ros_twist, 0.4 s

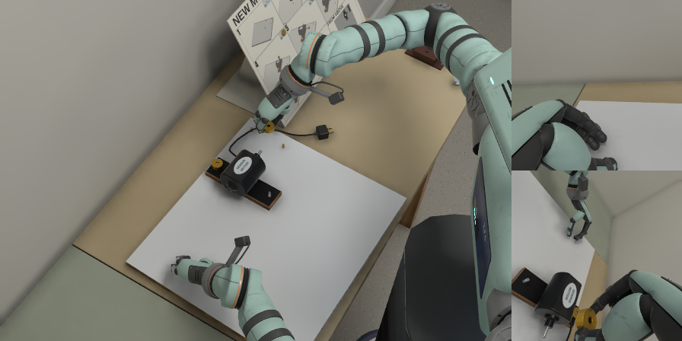R 466 -318 172, 17 -19 -97, 74 67 0, 11, tips 14 22 104, 14 53 105, 5 38 53. L 586 -67 33, 6 -62 -78, -100 -8 -2, 19, tips 12 -23 104, 17 -55 105, 3 -56 105. Base. Camera 393 618 1336, 6 -58 -82, -99 -10 0

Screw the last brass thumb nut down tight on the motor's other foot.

right_twist: {linear: {x: -0.022, y: 0.069, z: -0.050}, angular: {x: 0.00, y: 0.02, z: 0.72}}
right_gripper: {position: 0.000}
right_thumb: {thumb_x: 0.000, thumb_y: 0.000, thumb_z: 0.000}
right_index: {index_x: 0.000, index_y: 0.000, index_z: 0.000}
right_middle: {middle_x: 0.000, middle_y: 0.000, middle_z: 0.000}
left_twist: {linear: {x: 0.000, y: 0.000, z: 0.000}, angular: {x: 0.00, y: 0.00, z: 0.00}}
left_gripper: {position: 0.028}
left_thumb: {thumb_x: 0.000, thumb_y: 0.000, thumb_z: 0.000}
left_index: {index_x: 0.000, index_y: 0.000, index_z: 0.000}
left_middle: {middle_x: 0.000, middle_y: 0.000, middle_z: 0.000}
cmd_vel: {linear: {x: 0.000, y: 0.000}, angular: {z: 0.000}}
